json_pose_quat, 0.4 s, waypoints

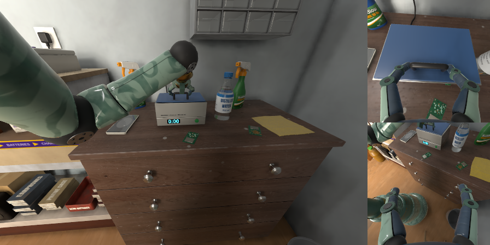R 341 -58 247, 12 76 -64, 98 -19 -4, 83, tips 0 -50 96, 0 49 97. L 429 359 124, 52 53 -68, 71 -70 -1, 50, tips 0 31 96, 0 -30 97. Camera 102 61 243, 67 58 -47, 66 -76 0
{"right": {"position": [0.341, -0.058, 0.247], "rotation": [0.285, -0.704, -0.570, -0.314], "gripper": 0.083, "thumb": [0.000, -0.050, 0.096], "index": [0.000, 0.049, 0.097]}, "left": {"position": [0.429, 0.359, 0.124], "rotation": [0.158, -0.846, -0.351, -0.370], "gripper": 0.050, "thumb": [0.000, 0.031, 0.096], "index": [0.000, -0.030, 0.097]}}

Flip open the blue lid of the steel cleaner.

{"right": {"position": [0.342, -0.058, 0.247]}, "left": {"position": [0.436, 0.365, 0.144], "rotation": [0.154, -0.849, -0.347, -0.368], "gripper": 0.036, "thumb": [0.000, 0.016, 0.094], "index": [0.000, -0.006, 0.092]}}
